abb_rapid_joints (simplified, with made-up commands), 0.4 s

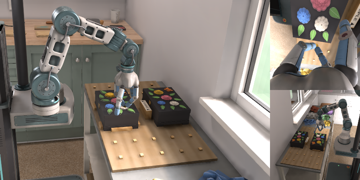R joints 95 -100 11 110 1 58 39, 393 -136 156, 0 -1 -100, 82 -57 0, 1, tips 0 -8 158, 102 0 154, 0 11 158, -98 0 155. Torso joints 535. Base. Camera 45 -1431 837, 26 87 -42, 96 -26 7
MoveAbsJ [95.2,-100.5,11.4,110.2,0.8,58.4,39.1], v10, fine, tool0;
g_MoveTo 0.5;
Set_thumb [0.0,-8.2,157.6];
Set_index [101.9,0.0,153.9];
Set_middle [0.0,11.4,157.6];
Set_ring [-97.5,0.0,155.4];
Set_torso [534.8];
Set_base [0.0,0.0,0.0];

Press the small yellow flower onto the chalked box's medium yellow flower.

MoveAbsJ [86.6,-110.9,9.6,112.9,0.3,57.8,59.5], v300, fine, tool0;
g_MoveTo 0.0;
Set_thumb [0.0,-1.0,153.7];
Set_index [100.6,0.0,153.9];
Set_middle [0.0,0.4,151.6];
Set_ring [-98.0,0.0,155.4];
